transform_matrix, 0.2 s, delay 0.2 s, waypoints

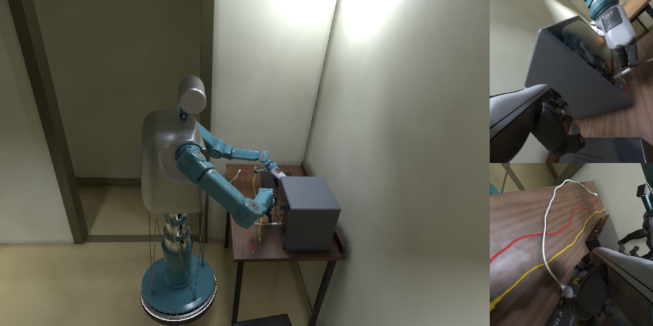R 471 -182 54, 28 -29 -92, 26 94 -22, 11, tips 18 28 107, 18 66 108, 6 44 74. L 602 -15 113, 30 -26 -92, -39 84 -37, 12, tips 18 -28 107, 18 -66 107, 6 -43 75. Base. Camera -92 -1327 1149, 28 81 -51, 96 -27 8
right matrix: -0.927 0.256 0.276 0.471 0.172 0.940 -0.293 -0.182 -0.334 -0.224 -0.915 0.054; gripper: 0.011; thumb: 0.018 0.028 0.107; index: 0.018 0.066 0.108; middle: 0.006 0.044 0.074
left matrix: -0.871 -0.392 0.295 0.602 -0.468 0.844 -0.261 -0.015 -0.147 -0.365 -0.919 0.113; gripper: 0.012; thumb: 0.018 -0.028 0.107; index: 0.018 -0.066 0.107; middle: 0.006 -0.043 0.075
base: 0.000 0.000 0.000

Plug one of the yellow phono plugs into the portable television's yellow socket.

right matrix: -0.820 0.525 0.229 0.455 0.429 0.827 -0.363 -0.196 -0.380 -0.199 -0.903 0.053; gripper: 0.013
left matrix: -0.871 -0.392 0.295 0.602 -0.469 0.844 -0.260 -0.015 -0.147 -0.365 -0.919 0.113; thumb: 0.017 -0.027 0.106; middle: 0.006 -0.044 0.075
